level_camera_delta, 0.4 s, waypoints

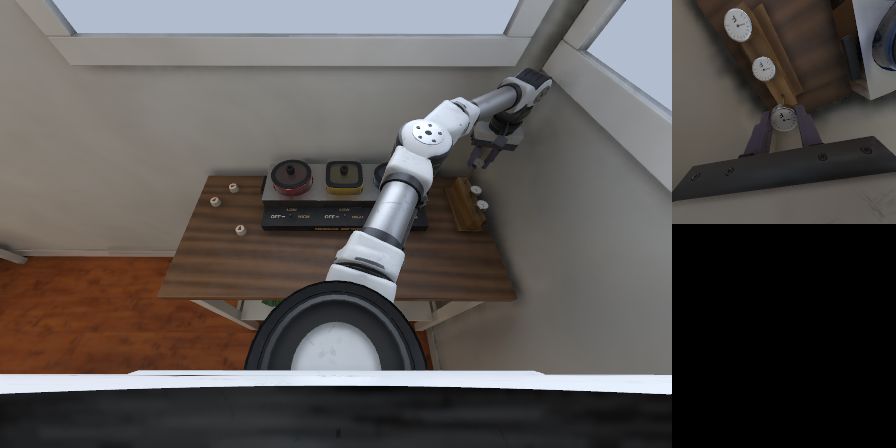R 443 491 545, 2 100 0, -96 2 26, 33. Base. Head 0 57. Camera 1454, 0 84 54, 100 0 0

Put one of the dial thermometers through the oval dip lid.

R357434503500500500468 B500500500
